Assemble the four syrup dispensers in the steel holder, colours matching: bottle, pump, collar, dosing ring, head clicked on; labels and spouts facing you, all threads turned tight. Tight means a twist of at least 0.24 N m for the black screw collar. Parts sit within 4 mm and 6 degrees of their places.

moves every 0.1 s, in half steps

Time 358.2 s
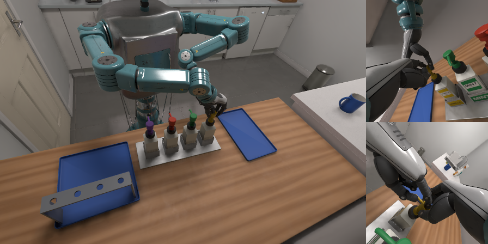C548 R543625381503600500591498541017t516530624i525562625m507562625e450580373 L536628395524592470440538571000t532422595i530384619m505460564e570569461

R500500500 L503484501i498522507
R500498500 L498478505i498521506
Ri496484494m499486494 L486476519i498517504
R502498499 L475478534i498513502e494478500
R500496500 L476476542503502501500i500493498
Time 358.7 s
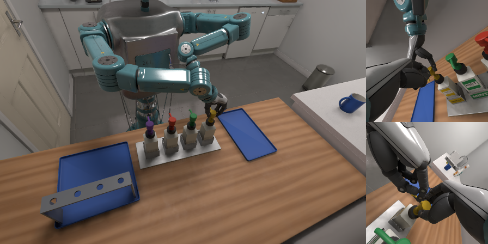C548 R543625381502600500591498541017t517530624i524562625m507562625e451579373 L533623399522594473440535572000t532422595i527409626m505460564e570565463

L488476546504506500500i501485496
R500496500 L520476546510518503500i502484496
L550474545513528506500i501490497
L566474547514532507500e564490647
L569474548515532505500
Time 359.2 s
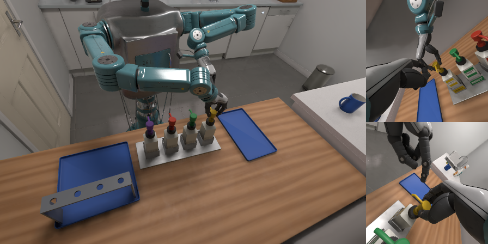C548 R543624381502600500591498542017t516530624i524562625m507562625e450579373 L540616411514596478453526584000t532422595i529391621m505460564e580561484

L568474546515534505500
L569474544513534506500
L571474543513532506500
L569474544515532505500
L569476544515534505500
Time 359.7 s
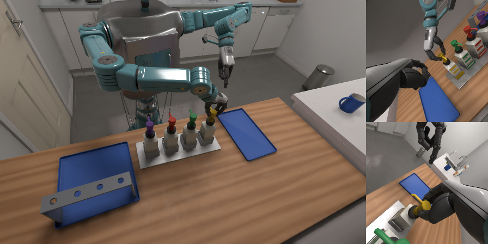C548 R543624381502600500591498542017t516530624i524562625m507562625e450579373 L558609424504599488480513597000t532422595i528391621m505460564e585567518

L564476541512532504500
L540486525508520503500
L513496510
hold
hold
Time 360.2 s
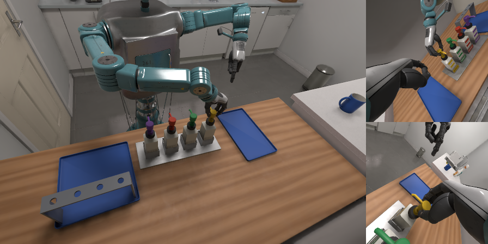C548 R543624381502600500591498541017t516530624i524562625m507562625e450579373 L566606430500600493495507600000t532422595i528391621m505460564e584570527

hold
R500504500499500503500
R500506500500500504500t502523492i497488496m499489496
Rt501508498i499496499m500496499
Rt500499500i500501500m500501500
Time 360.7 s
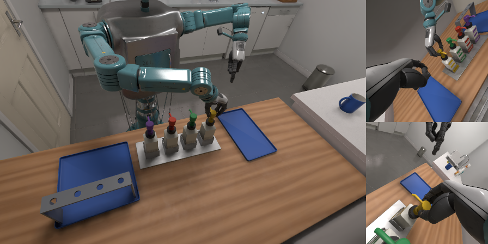C548 R543625381501600500591500542018t516530624i524563625m507562625e451579373 L566606430500600493494507600000t532422595i528391621m505460564e584570526

R500498500t500499500m500501500
R500498500t500499500i500502500m500502500
R500498500t500499500i500502500m500502500
R500494500t500498500i500502500m500502500
R500482500t500492499i500508499m500509499
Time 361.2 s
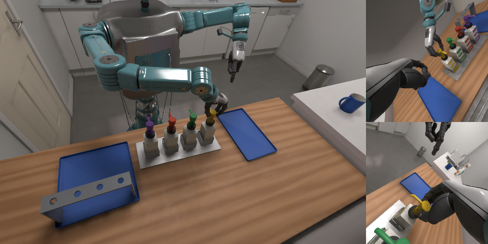C548 R543624381500600500591500542024t516526624i524566626m507566626e451579373 L566606430500600493494507600000t532422595i528391621m505460564e584570526

R496466500501502497500t499486500i500512500m500513500
R474446500501510497500i499512500m500512500
R447432497500518500500t499494500
R421438497500524500500e414444472
R407454498500528500500e399452473
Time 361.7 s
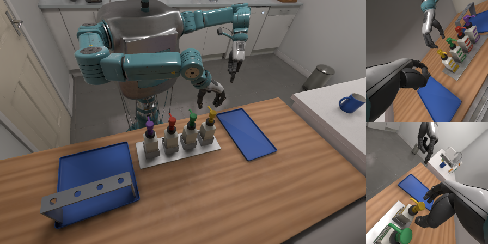C548 R533611380502600500595499531050t515514624i524579626m507580626e439570369 L566606430500600493495507600000t532422595i528391621m505460564e584570526

R398466497501530502500e391462479
R396474498501530502500e394470488
R394478499501528502500e393478495
R394482499501528504500e397486502
R394486499501528504500e396490509
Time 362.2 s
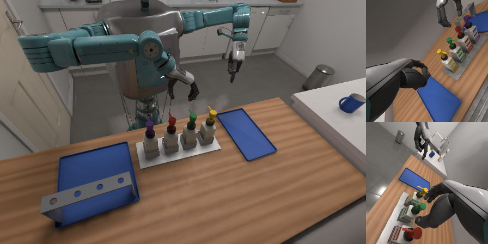C548 R505603380501600499600499504051t515514624i523580625m507580626e410562366 L566606430500600493494507600000t532422595i528391621m505460564e584570526

R394490499501528502500e396496515
R392492500501530502500e397504522
R397494500501528502500e403512526 L500500500
R422500499501520502500e428512524
R450500498501512502500e455510518
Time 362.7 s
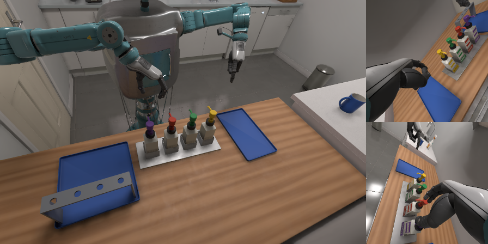C548 R479602380501600499598499479051t515514624i523580625m507580626e384564372 L566606430500600493495507600000t532422595i528391621m505460564e584570526

R470502499501508502500
R481502501501506502500
R489502500
hold
hold
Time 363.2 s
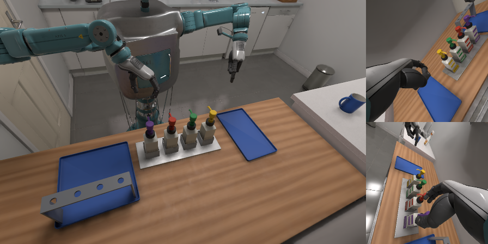C548 R474602380500600500597500474051t515514624i523580625m507580626e379566374 L566606430500600493494507600000t532422595i528391621m505460564e584570526

hold
hold
hold
hold
hold
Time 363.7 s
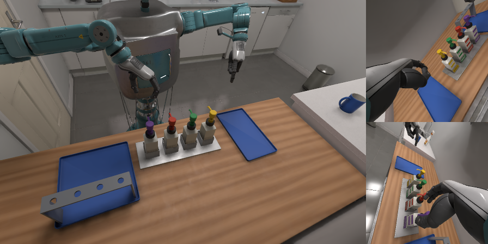C548 R474602380500600500597500475051t515514624i523580625m507580626e380566374 L566606430500600493494507600000t532422595i528391621m505460564e584570526

hold
hold
hold
hold
hold
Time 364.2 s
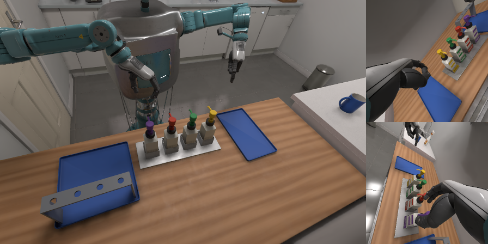C548 R474602380500600500597500475051t515514624i523580625m507580626e380566374 L566606430500600493494507600000t532422595i528391621m505460564e584570526

done
